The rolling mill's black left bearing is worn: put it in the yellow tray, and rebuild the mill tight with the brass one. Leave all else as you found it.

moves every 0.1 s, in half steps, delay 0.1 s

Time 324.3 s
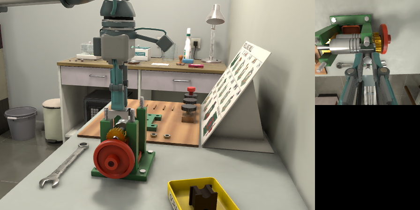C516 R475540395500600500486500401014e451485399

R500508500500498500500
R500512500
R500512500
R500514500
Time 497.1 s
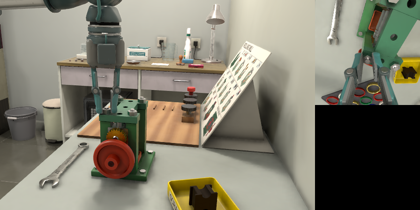C516 R468542396500600500599500514016e444487400

R500500500500628500500
R500500500500628500500
R500500500500628500500
R500500500500628500500
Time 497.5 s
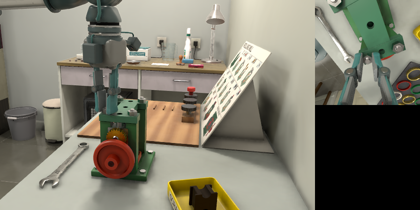C516 R468542396500600500581500441016e444487400

R500500500500628500500
R500500500500628500500
R500500500500628500500
R500500500500628500500
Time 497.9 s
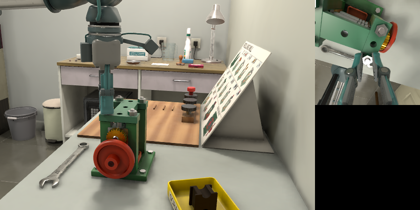C516 R468542396500600500518500402016e444487400

R500500500500628500500
R500500500500628500500
R500500500500628500500
R500500500500628500500
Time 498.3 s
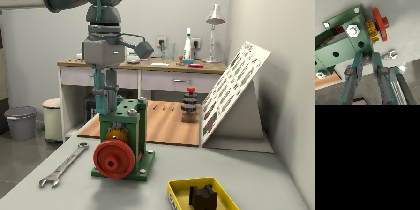C516 R468542396500600500445500417016e444487400

R500500500500628500500
R500500500500630500500
R500500500500626500500
R500500500500614500500
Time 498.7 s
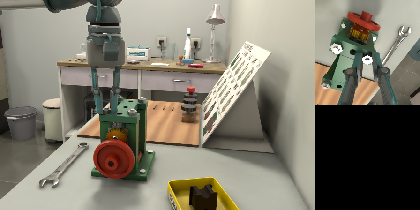C516 R468542396500600500402500479016e444487400

R500500500500598500500
R500500500500582500500
R500500500500572500500
R500500500500560500500
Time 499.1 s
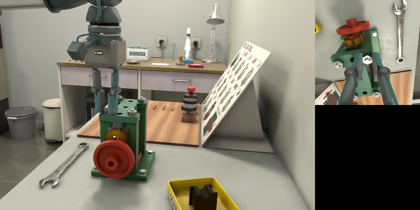C516 R468542396500600500407500536016e444487400

R500500500500552500500
R500500500500542500500
R500500500500536500500
R500500500500524500500
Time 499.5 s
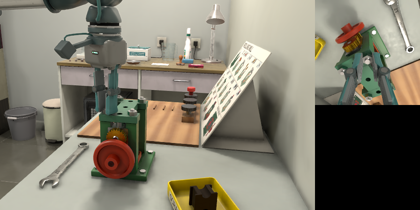C516 R468542396500600500421500561016e444487400

hold
hold
hold
R500500500500502500510
hold
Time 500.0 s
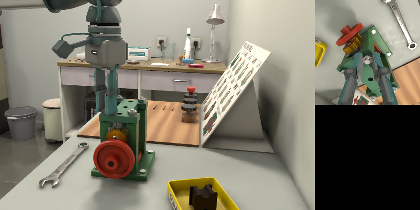C516 R468542396500600500425500567016e444487400

hold
hold
hold
hold
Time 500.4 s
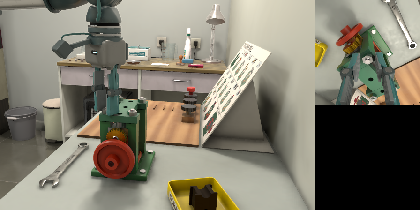C516 R468542396500600500426500567027e444487400

R500486500
R496470501500498500500
R477454507500486500500
R453454511500472500500
R428486518500456500500
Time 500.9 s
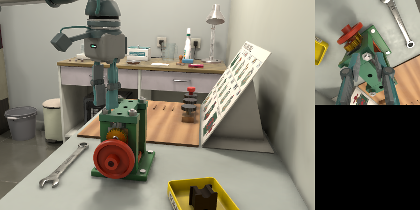C516 R468538396500600500425500566027e443484400

R415526523500446500503
R421570521500450500500
R434596517500458500500
R447612512500468500500
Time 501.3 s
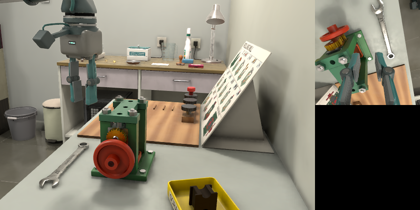C516 R454540400500600500409500542027e430485403

R457616510500472500500
R461610510500476500500
R465600509500480500500
R473576507500484500500
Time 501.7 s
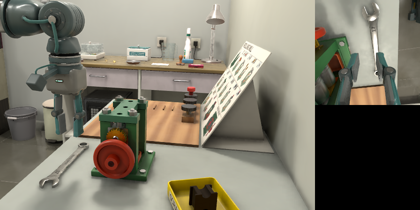C516 R446560402500600500403500525030e421502405

R483552505500488500500
R491528504
hold
hold
